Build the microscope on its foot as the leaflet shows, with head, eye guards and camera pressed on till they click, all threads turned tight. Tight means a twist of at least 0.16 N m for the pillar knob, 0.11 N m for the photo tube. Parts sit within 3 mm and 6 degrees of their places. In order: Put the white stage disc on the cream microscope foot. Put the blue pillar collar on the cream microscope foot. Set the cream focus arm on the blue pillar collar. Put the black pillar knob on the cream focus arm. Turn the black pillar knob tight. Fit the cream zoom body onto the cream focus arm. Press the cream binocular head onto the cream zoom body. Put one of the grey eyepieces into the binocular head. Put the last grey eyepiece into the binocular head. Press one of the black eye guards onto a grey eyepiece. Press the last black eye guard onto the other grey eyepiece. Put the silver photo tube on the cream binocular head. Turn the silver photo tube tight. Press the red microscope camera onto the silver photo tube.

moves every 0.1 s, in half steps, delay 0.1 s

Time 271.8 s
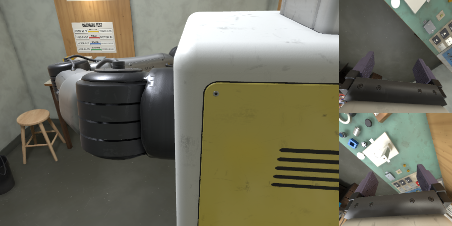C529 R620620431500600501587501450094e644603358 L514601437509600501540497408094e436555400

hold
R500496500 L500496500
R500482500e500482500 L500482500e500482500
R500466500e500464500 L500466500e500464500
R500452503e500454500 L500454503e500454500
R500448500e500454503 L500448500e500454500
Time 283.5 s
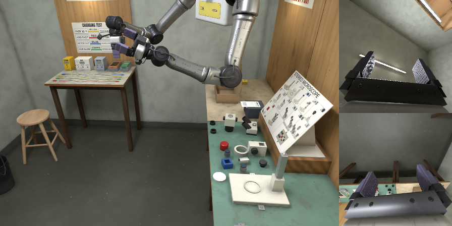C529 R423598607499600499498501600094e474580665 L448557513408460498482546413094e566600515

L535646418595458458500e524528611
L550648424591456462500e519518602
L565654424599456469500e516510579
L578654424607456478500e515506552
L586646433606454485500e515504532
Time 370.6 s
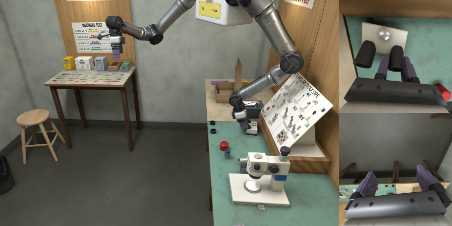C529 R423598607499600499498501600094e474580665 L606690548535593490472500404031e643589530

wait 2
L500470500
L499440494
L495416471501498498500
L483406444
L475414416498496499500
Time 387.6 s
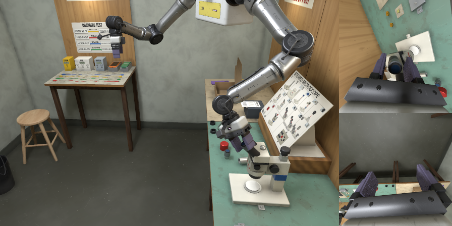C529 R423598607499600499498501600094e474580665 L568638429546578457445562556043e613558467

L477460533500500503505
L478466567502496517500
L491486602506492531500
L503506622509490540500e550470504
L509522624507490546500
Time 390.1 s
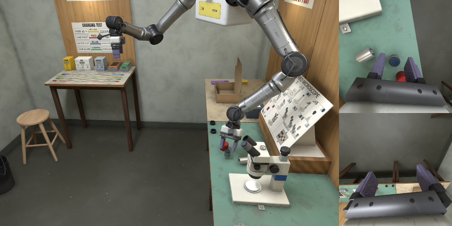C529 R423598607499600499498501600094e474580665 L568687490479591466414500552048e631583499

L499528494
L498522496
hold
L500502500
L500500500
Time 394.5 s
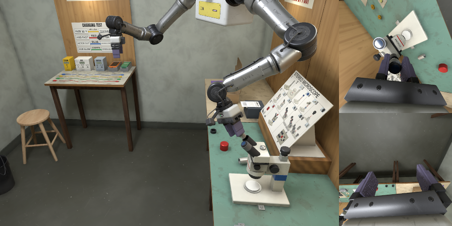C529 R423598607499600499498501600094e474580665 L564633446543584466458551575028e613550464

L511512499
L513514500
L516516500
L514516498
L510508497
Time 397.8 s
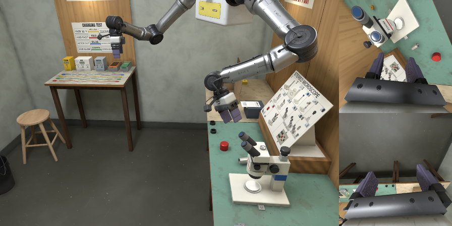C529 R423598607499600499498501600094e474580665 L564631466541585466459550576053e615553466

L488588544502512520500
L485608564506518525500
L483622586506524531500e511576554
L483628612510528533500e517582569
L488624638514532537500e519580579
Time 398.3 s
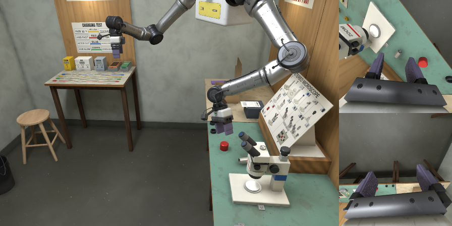C529 R423598607499600499498501600094e474580665 L560658483516592465462539584053e616568475

L490612658517534536500e520574585
L495596674521536535500e522568589
L500574681522536533500e523556587
L504552672522534530500e521544580
L506532653521530525500e518532570
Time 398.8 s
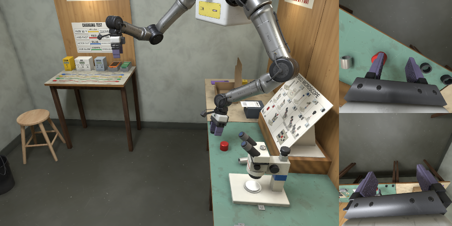C529 R423598607499600499498501600094e474580665 L558684527477596483483513598053e621587497

L507518623518522519500
L507510582513514513500
L503504538508508506500
L501500508
L500500497500500500500
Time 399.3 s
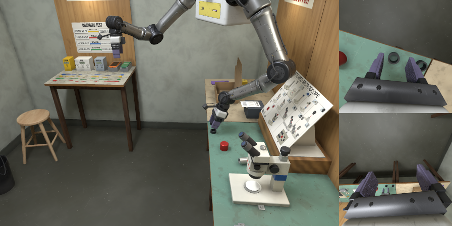C529 R423598607499600499498501600094e474580665 L560688551464593499497500600053e624593510

hold
L500500500
L497508500
L496524499
L493534499
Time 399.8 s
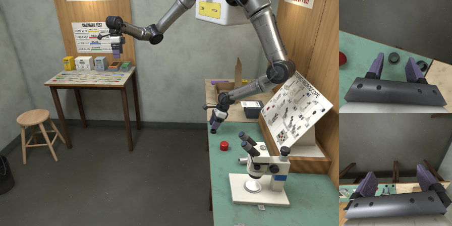C529 R423598607499600499498501600094e474580665 L559690551464593499497500600053e624593511

L493536499
L494532498
L494526498498498499500
L497516500
L499506502500500500500
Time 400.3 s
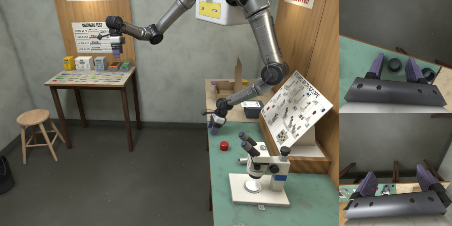C529 R423598607499600499498501600094e474580665 L558698550464593498496501600053e619597515

hold
hold
L500500500500500500460
L500500500500500500460
L500500500500500500460
hold
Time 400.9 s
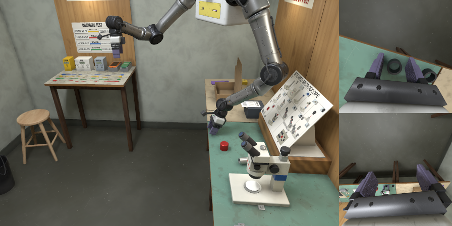C529 R423598607499600499498501600094e474580665 L558698551464593498496500600053e619597515

L500500500500500500460
L500500500500500500465
hold
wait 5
L500474500
L501446496
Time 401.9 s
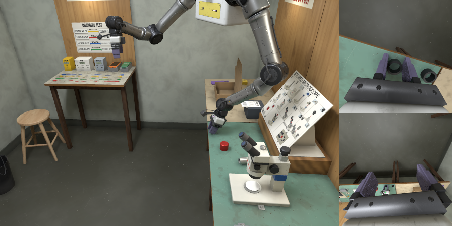C529 R423598607499600499498501600094e474580665 L558698551464593498496500600034e619597515

L500422477497496498500
L498408455495492493500
L496412425492486488500e517458437
L495424404488482486500
L495436394490480484500
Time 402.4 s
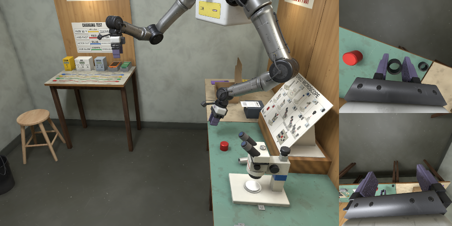C529 R423598607499600499498501600094e474580665 L557678541469595493491504599034e624588502

L494442388488480483500
L494446385486482482500
L494448388489482481500
L494448385489480481500
L494450385489480481500e486456453
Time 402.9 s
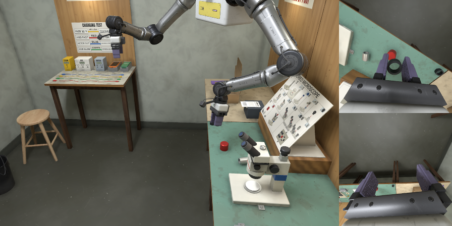C529 R423598607499600499498501600094e474580665 L556662512487597479475517595034e622576485

L495450387491482480500e485458458
L497450388492482478500
L495450387492484478500
L494448388491484480500
L496448389492484478500
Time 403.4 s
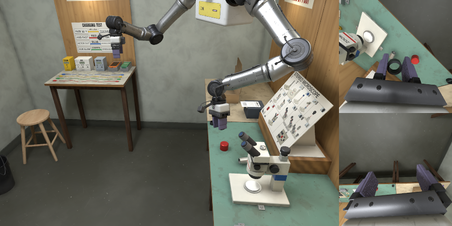C529 R423598607499600499498501600094e474580665 L555648481510595470464531588034e617563472

L497450388493484479500
L497450388493484479500
L500452388495486478500
L501454389495486478500
L506460393496486479500
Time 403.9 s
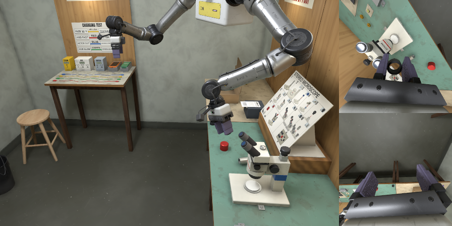C529 R423598607499600499498501600094e474580665 L554635450533589468459544580034e611555465

L513476416497490485500
L520494442499494489500
L521510471498498493500
L519516489
hold
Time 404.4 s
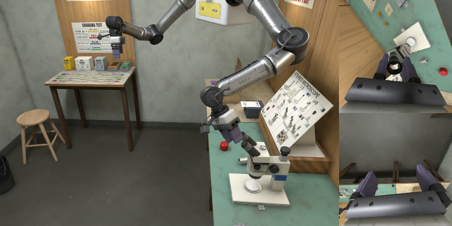C529 R423598607499600499498501600094e474580665 L558630430547583470459551575034e606554463

hold
L500500500
hold
hold
hold
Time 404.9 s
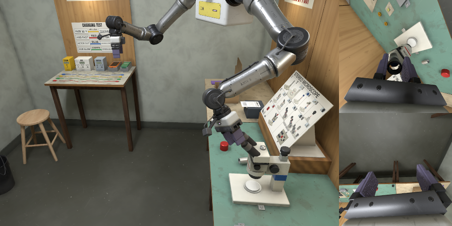C529 R423598607499600499498501600094e474580665 L559631430547583469459552575034e607554464

L507508501
L516514500502500501500
L516516500
L513512500
L513514500
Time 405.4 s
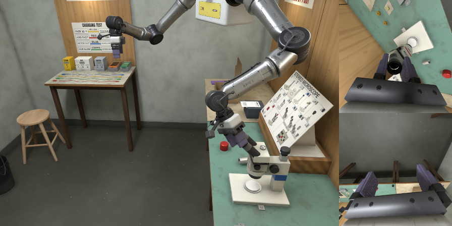C529 R423598607499600499498501600094e474580665 L562634430547583470459551576034e608554464

L514516498
L520524501
L525530504
L525530504
L525530507
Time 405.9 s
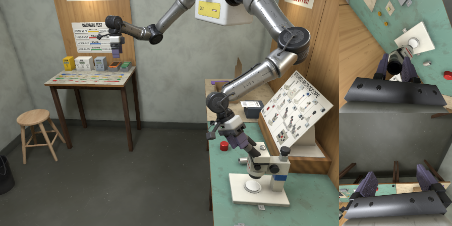C529 R423597607499600499498501600094e474580665 L563635429547582469459552575034e608554464

hold
L519520508
L512514507
L505506509
L498498509
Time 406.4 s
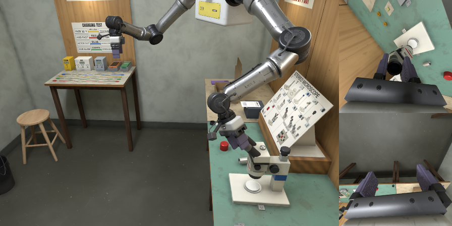C529 R423598607499600499498501600094e474580665 L563635429546583469459551575034e609554464

L492490507
hold
L496492499
hold
hold
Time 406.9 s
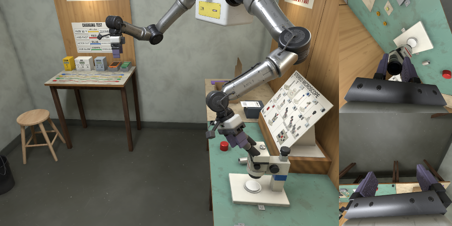C529 R423597607499600499498501600094e474580665 L562634430546583469459551576034e608554464

hold
L506504499
L510510500501498498515
L512508502
L506504502
hold
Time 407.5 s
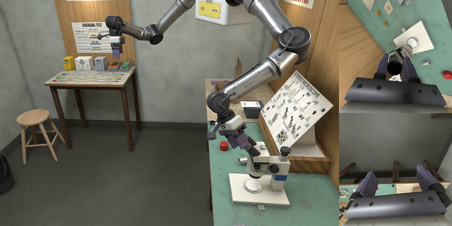C529 R423597607499600499498501600094e474580665 L563635429546583470458551575037e608554464

hold
hold
hold
hold
L489480507e503498500
L479456517500500500505
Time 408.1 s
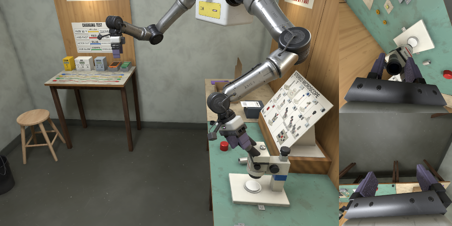C529 R423598607499600499498501600094e474580665 L563635430547583470458551576049e608554464

L482432529
L491422547
L500442577
L505474603
L506494615
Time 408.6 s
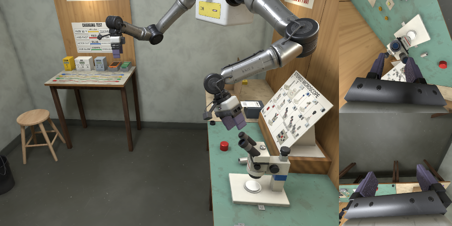C529 R423598607499600499498501600094e474580665 L560619441547583470458551575053e612546462

L506500609
L506502586500500500500
L504502559
L502502530
L500502510
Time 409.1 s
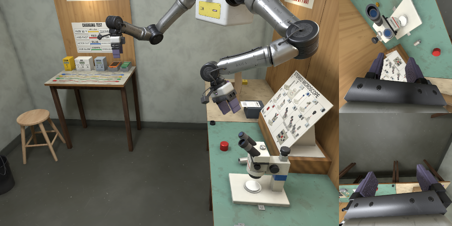C529 R423598607499600499498501600094e474580665 L561618466546583469458551575054e614549463

hold
hold
hold
L499508504502502501500
L496532512502504504500
L493564522503510510500e502540520
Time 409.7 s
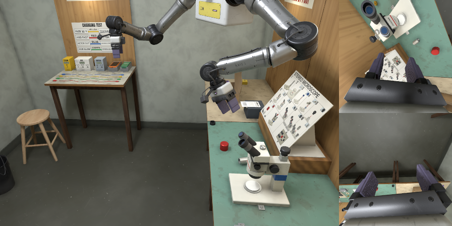C529 R423598607499600499498501600094e474580665 L561620468546584470459550576054e613550464

L490594538506516515500e505556529
L490618558508522519500e505568539
L488636580510528523500e507578552
L491646605515536527500e512582566
L497646633518542529500e518584578
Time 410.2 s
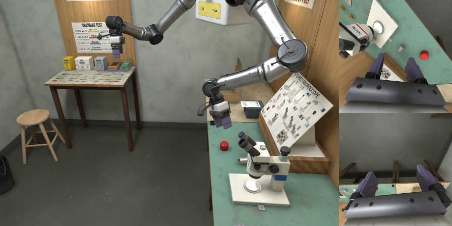C529 R423597607499600499498501600094e474580665 L558650483525592469467538587054e614566473

L501638659519546531500e522582589
L507622684521550532500e524578598
L511600702524552534500e527566601
L516574709525552533500e527556601
L519550701525548530500e527544595
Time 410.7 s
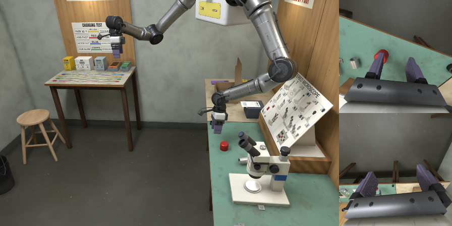C529 R423598607499600499498501600094e474580665 L560683530487598485503515599054e620587497

L520528687524542527500e523532587
L518512657523534523500e520520572
L515502619516526518500e515514552
L511498573511516511500e508508532
L505498532506508505500
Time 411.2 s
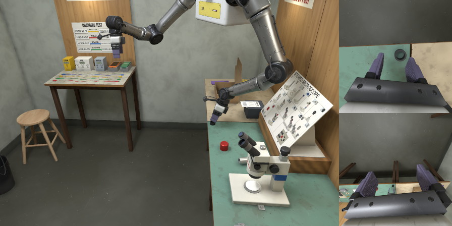C529 R423598607499600499498501600094e474580665 L564688572466593511533501594054e625596519

hold
L498500499500500500500
hold
hold
L497512500
L494528501
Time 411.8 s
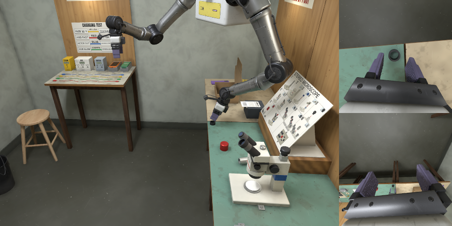C529 R423598607499600499498501600094e474580665 L565688574465593513535500594054e625596520

L492536501
L492534501
L494530501
L497524500
L497514500
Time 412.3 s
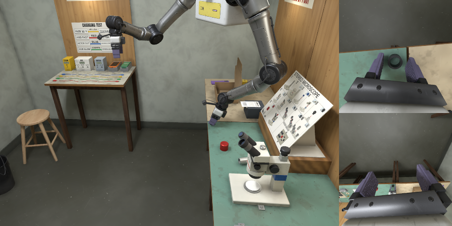C529 R423598607499600499498501600094e474580665 L563697574465593513535500594054e621599524

L498506499
hold
L500500500500500500460
L500500500500500500460
L500500500500500500460
hold
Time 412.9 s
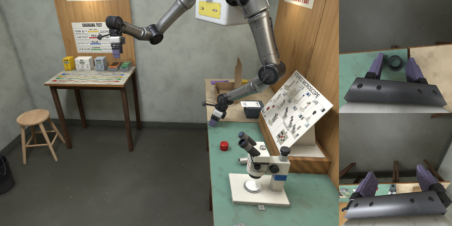C529 R423598607499600499498501600094e474580665 L562698574465593513535500594054e620600525

L500500500500500500460
L500500500500500500460
L500500500500500500490
L500500500500500500490
L500500500500500500490
L500500500500500500490
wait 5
L499474494498498499500
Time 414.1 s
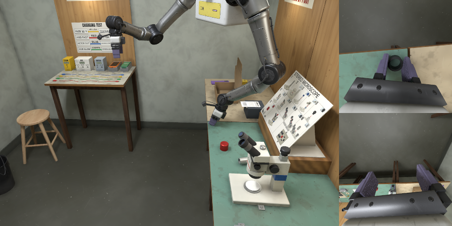C529 R423598607499600499498501600094e474580665 L563698574465593513535500594033e620600525

L498448483496496499500
L498434450492488497500e532474459
L495428419488478493500
L494430398485474490500
L490434390483472489500
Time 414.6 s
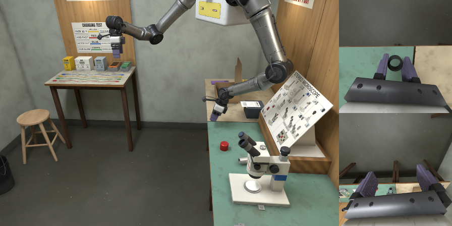C529 R423598607499600499498501600094e474580665 L562685564467594505526504596033e626594516

L490440387484472488500
L493442387484472488500e508468448
L492442384486472486500e507468449
L494444385484472485500
L494444385484472485500
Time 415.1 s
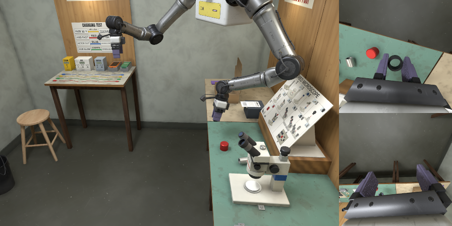C529 R423598607499600499498501600094e474580665 L560668534480597484502516599033e629585501

L493444387487472484500
L493444387488472483500
L494444388488474483500
L494444388488476483500e484466456
L494444388489474481500
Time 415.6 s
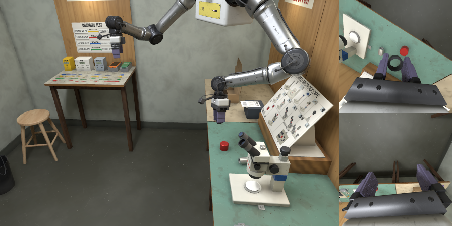C529 R423598607499600499498501600094e474580665 L558653503500595470480530593033e626575486

L496444389491474480500
L496444389491476480500
L496446389492476481500
L497446391493476479500e475472470
L500448390495476481500e476478476
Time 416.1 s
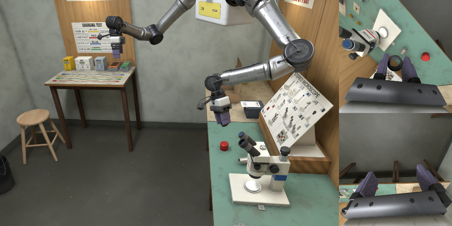C529 R423598607499600499498501600094e474580665 L557638473525590465466542584033e620566475

L505454394495478481500
L514472414497484485500
L520490439499488489500
L524508470
L519514489
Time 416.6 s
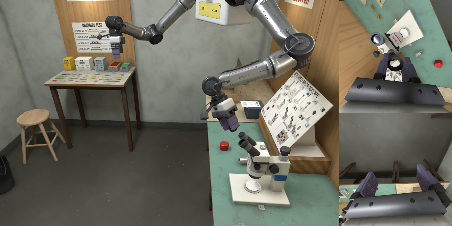C529 R423598607499600499498501600094e474580665 L559628448545584469458550576033e615560469

L511512499
L504504501498500499500
hold
L499500502
hold
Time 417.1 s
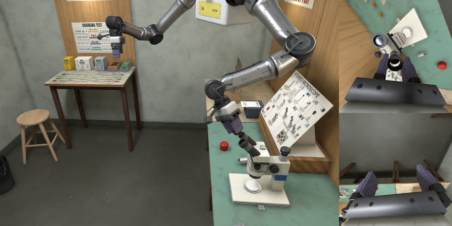C529 R423598607499600499498501600094e474580665 L562630447546583468459552575033e616560469

hold
L508508499502500501500
L516514500503498502500
L517514498
L512512497
L511514496
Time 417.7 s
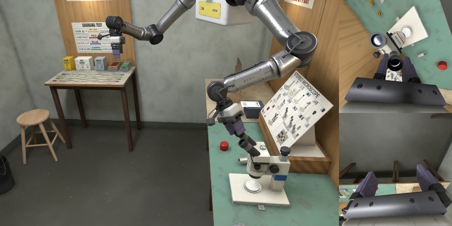C529 R423598607499600499498501600094e474580665 L565632447545584470457550575033e617559470

L514516496
L518520494
L522526492
L523526493
L524526496
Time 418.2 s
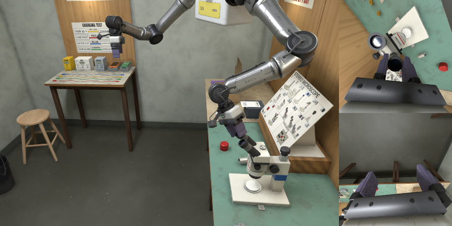C529 R423597607499600499498501600094e474580665 L565634446545584470457550575033e618559470

hold
L522524497
L516516500
L509508502
L502498504
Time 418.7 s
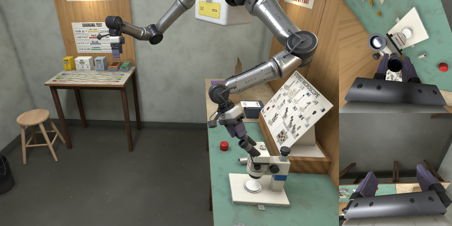C529 R423597607499600499498501600094e474580665 L565634446544584469457550575033e618559470

L497492508
L495490506
hold
hold
hold
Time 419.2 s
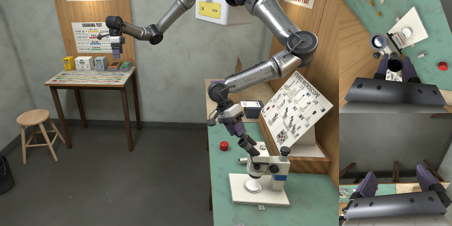C529 R423597607499600499498501600094e474580665 L565633447545584469457550575033e617559469

L506504499
L510510500501500498515
L510508500
hold
hold
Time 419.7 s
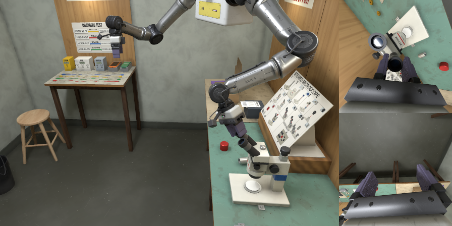C529 R423597607499600499498501600094e474580665 L566634446545584470458550576036e618559469

hold
hold
hold
hold
L488478508
L482456516499500502506e501490496
